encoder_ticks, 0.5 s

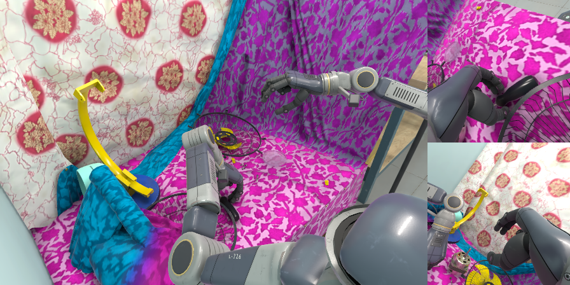R joints 76 71 -80 112 105 -28 -29, 513 -152 278, 50 50 -71, 50 50 71, 44, tips 15 18 124, 24 76 125, 6 76 125, -10 40 66, -21 39 59. L joints 10 57 -55 61 67 -90 -69, 517 23 19, 6 20 -98, 28 94 21, 33, tips 15 -23 124, 24 -71 125, 6 -71 125, -10 -40 66, -21 -39 60. Torso joints 479. Camera 73 441 675, 61 -52 -59, -66 -75 -2
2918,2854,1140,3321,3245,1735,1718,44,15,18,124,24,76,125,6,76,125,-10,40,66,-21,39,59,2160,2695,1427,2737,2811,1024,1268,33,15,-23,124,24,-71,125,6,-71,125,-10,-40,66,-21,-39,60,479

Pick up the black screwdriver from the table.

2918,2854,1140,3321,3245,1735,1718,44,15,17,124,24,76,125,6,76,125,-10,40,66,-21,39,59,2160,2695,1427,2736,2809,1025,1268,26,15,-28,124,24,-67,125,6,-67,125,-10,-40,66,-21,-39,60,479
